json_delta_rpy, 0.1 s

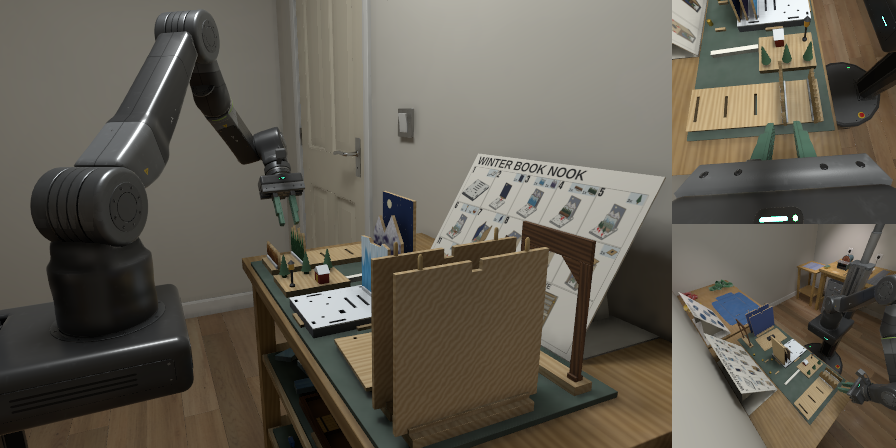R 459 334 103, 0 -58 -82, -100 1 0, 26. Base. Camera 143 -770 377, 36 90 -24, 92 -38 -3

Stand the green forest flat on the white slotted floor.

{"arm": {"position": {"x": -0.2, "y": -0.5, "z": -0.9}}}
